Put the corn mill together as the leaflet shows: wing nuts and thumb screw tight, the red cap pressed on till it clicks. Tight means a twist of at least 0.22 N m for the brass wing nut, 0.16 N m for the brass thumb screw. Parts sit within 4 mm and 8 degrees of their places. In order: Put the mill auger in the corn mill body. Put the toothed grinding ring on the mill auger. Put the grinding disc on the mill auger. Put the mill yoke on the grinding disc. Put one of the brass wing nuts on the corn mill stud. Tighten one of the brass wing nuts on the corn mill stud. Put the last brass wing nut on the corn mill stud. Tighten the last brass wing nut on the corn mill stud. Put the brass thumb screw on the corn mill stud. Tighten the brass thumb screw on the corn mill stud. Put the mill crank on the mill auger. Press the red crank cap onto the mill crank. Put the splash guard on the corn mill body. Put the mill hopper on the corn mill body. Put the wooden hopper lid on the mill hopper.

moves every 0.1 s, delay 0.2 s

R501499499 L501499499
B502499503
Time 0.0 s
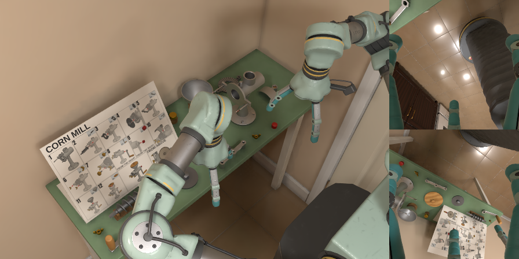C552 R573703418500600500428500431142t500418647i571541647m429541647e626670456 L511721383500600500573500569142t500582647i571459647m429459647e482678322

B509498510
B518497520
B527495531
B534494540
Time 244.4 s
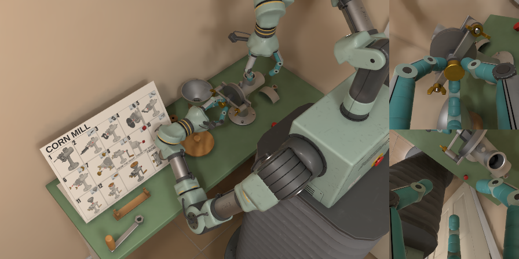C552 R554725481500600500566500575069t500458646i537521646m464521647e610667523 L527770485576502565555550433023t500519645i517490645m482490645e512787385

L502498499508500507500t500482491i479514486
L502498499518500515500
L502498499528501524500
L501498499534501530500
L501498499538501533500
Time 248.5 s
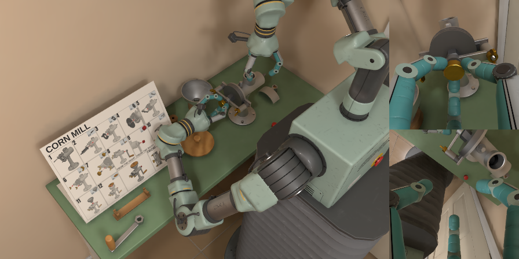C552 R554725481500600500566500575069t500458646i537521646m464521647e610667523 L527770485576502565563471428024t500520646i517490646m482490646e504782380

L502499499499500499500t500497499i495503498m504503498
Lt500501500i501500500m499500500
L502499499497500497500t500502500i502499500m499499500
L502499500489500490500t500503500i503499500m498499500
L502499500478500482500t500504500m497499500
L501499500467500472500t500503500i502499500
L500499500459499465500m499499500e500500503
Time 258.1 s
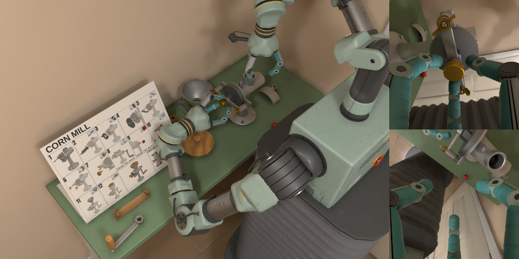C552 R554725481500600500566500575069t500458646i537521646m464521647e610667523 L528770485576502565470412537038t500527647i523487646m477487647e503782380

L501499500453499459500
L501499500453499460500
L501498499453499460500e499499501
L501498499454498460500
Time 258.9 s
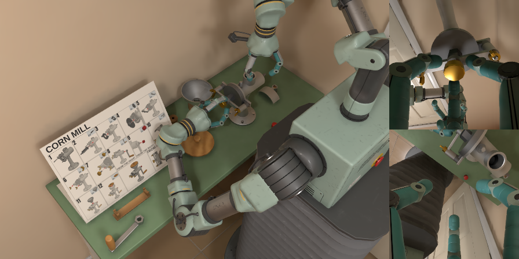C552 R554725481500600500566500575069t500458646i537521646m464521647e610667523 L528770485575502566440543567038t500527647i523486646m477487647e503782380

L501498499454499459500
L501498500454499460500
L501499500453499459500
L501499500453499460500
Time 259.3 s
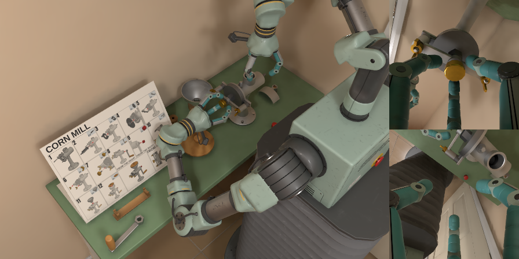C552 R554725481500600500566500575069t500458646i537521646m464521647e610667523 L528770485575503566475593525038t500527647i523486646m477487647e502781379

L501499499454499460500e498499502
L501498499460499465500
L501498499468499472500
L501498500480499483500
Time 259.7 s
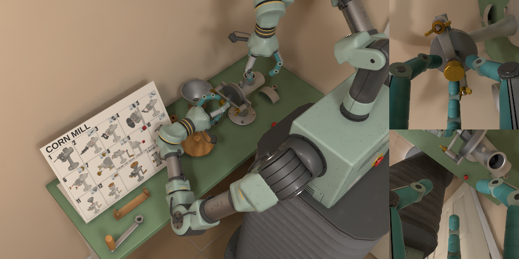C552 R554725481500600500566500575069t500458646i537521646m464521647e610667523 L528770485576503565521593471038t500527647i523486646m477487647e501780379

hold
hold
hold
Lt500496500i497502500m504502500
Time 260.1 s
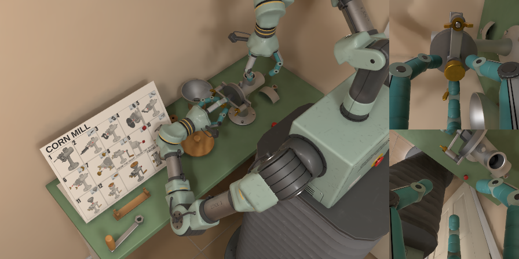C552 R554725481500600500566500575069t500458646i537521646m464521647e610667523 L528770485575504565535582455038t500527647i523486646m477487647e500780379

L502499499501500501500t500495500
L502499499502500501500t500495500i497503500m504502500
L501499499503500503500t500496500i496503500m504502500
L501499500511500509500m503502500
L501498500520501518500t500493497i492504496m509505495
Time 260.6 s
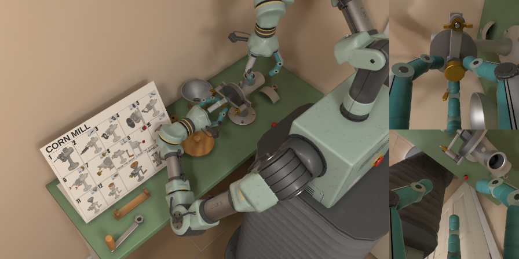C552 R554725481500600500566500575069t500458646i537521646m464521647e610667523 L528770485575503566534583456030t500522647i520488646m480488647e501780379

L501498500532502528500t500488495i487508493m515509492
L501498499540502535500t500488494i486509492m517508491
L501498499545502539500t500489495i488508494m515507493
L501498499546502540500i489507494m514506493e504503503
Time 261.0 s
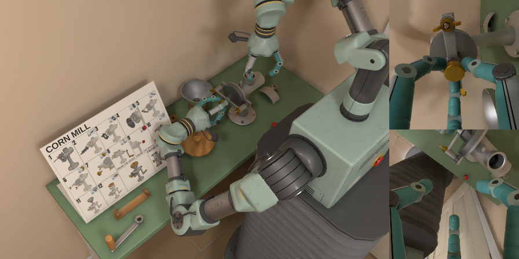C552 R554725481500600500566500575069t500458646i537521646m464521647e610667523 L528770485576504565512597481025t500520646i517490645m482490646e501780380

L501498499547502541500t500488495i487509493m516508492
L501498499547502541500t500487494i485510492m518509491
L501498499547502541500t500490495i489507494m513506493
L501498499546502541500t500488495i487508493m515507493
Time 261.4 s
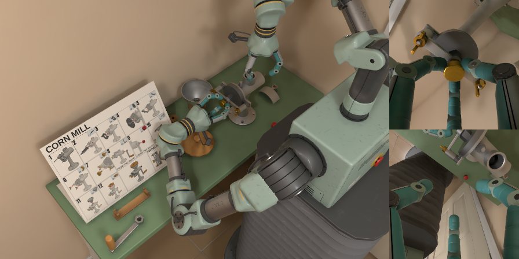C552 R554725481500600500566500575069t500458646i537521646m464521647e610667523 L528770485576503565465587536024t500520646i517490646m482490646e502781380

L501498499547502541500t500487494i485510492m517508492
L501499499547502541500t500484492i482512489m520510489
L501499499547502541500e503501503
L501499498546502541500i482511489
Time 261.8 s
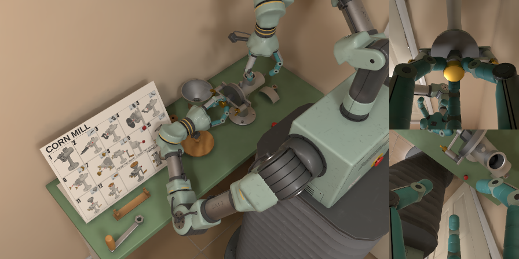C552 R554725481500600500566500575069t500458646i537521646m464521647e610667523 L528770485576504565437528572024t500520646i518490646m483490646e502781380

L501499498546502541500i481512489
L501499499546502541500
L501499499547502541500
L501499499547502541500
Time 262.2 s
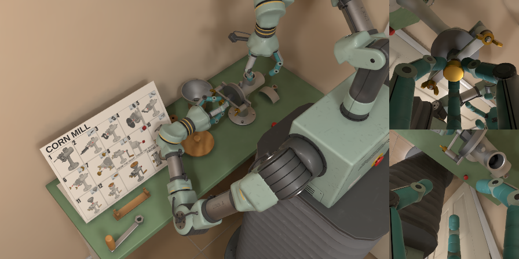C552 R554725481500600500566500575069t500458646i537521646m464521647e610667523 L528770485576504565443454568024t500519646i518490646m483490646e503781380

L501499499547502541500e502502503
L501499499546502541500
L501499499546502541500
L501499499546502541500t500490496i487509493m514508493
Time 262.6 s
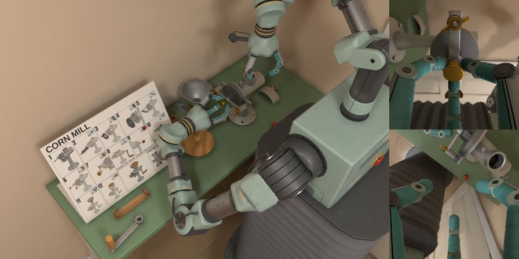C552 R554725481500600500566500575069t500458646i537521646m464521647e610667523 L528770485575503566481406527024t500519645i518490646m483490646e503782380

L501499499546502541500m513508493
L501499499547502541500t500488494i485510491m516509491
L501499499547502541500t500486493i483511490m518510489e502501503
L501499499545502540500t500484492i482512488m520511488
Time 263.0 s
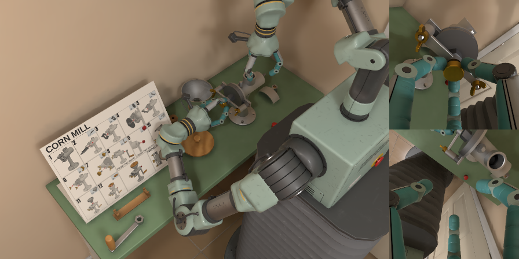C552 R554725481500600500566500575069t500458646i537521646m464521647e610667523 L528770485575504566530409471024t500520646i518490646m482490646e503782380

L501499499540502536500i481512489
L501499499532502529500i481512488m521512487
L501499499520501518500t500489495i487509493m515508492
hold
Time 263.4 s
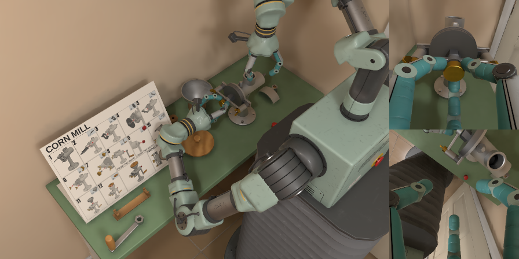C552 R554725481500600500566500575069t500458646i537521646m464521647e610667523 L528770485575503566561458433024t500519645i517490645m483490646e504782381

L501499499503500503500
hold
hold
L501498499499500500500t500491496i490507495m512507494
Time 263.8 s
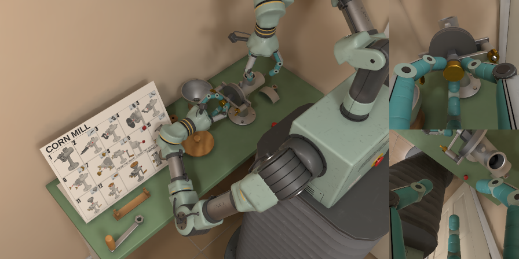C552 R554725481500600500566500575069t500458646i537521646m464521647e610667523 L528770485575503566564474428024t500519646i518490645m483490646e504782380

L501498499499500499500t500497499i496503498m504502498
L501498499498500499500t500501500i501500500m499500500
L501499499497500497500t500502500i502499500m498499500
L501499499489500490500t500503500i502499500m498499500
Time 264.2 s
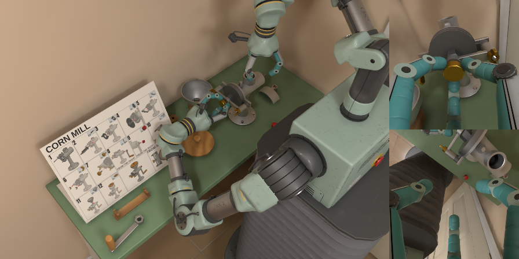C552 R554725481500600500566500575069t500458646i537521646m464521647e610667523 L528770485575504566564473428026t500520646i518490645m482489646e503782380

L501499499479499481500t500503500i503498500m497499500
L501498500466499471500m498499500e501500503
L501498500458498463500t500502500i501499500m498499500
L501498500453498458500t500502500i501499500m498499500
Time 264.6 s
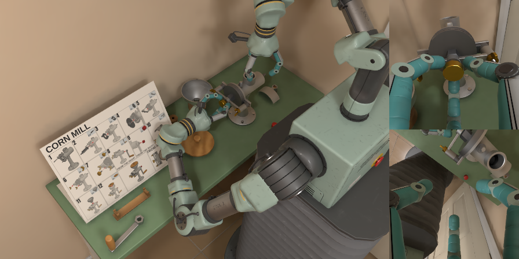C552 R554725481500600500566500575069t500458646i537521646m464521647e610667523 L528770485575503566559452435032t500524646i521488646m479488646e503782380

L501499499451498457500t500503500i501499500m498499500
L501499499450498457500i501499501
L501499499450498457500t500501501e500499502
L501499500450498456500i501500501
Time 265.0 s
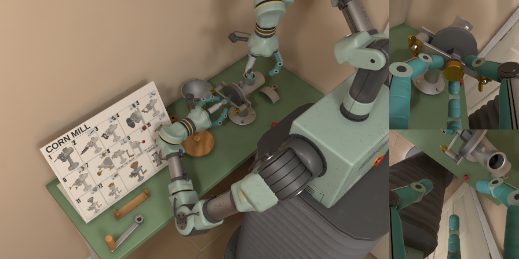C552 R554725481500600500566500575069t500458646i537521646m464521647e610667523 L528770485576503565522405479037t500527646i523487646m477487646e503782380

L501498500451498456500
L501499500451498456500
L501499499451498457500
L501499499450498457500e499500501
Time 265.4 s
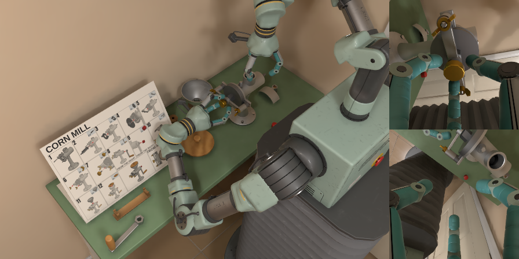C552 R554725481500600500566500575069t500458646i537521646m464521647e610667523 L528770485576503565470413538039t500527647i524486647m477486646e503782380

L501498499450498457500
L501498499450498456500
L501498500451498456500
L501499500451498456500
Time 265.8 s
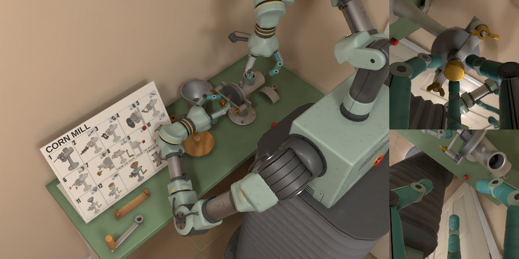C552 R554725481500600500566500575069t500458646i537521646m464521647e610667523 L528770485575504566437475574039t500527647i524486647m476486646e503782380

L501499499451498457500e499499502
L501499499450498457500
L501498499450498457500
L501498500450498456500
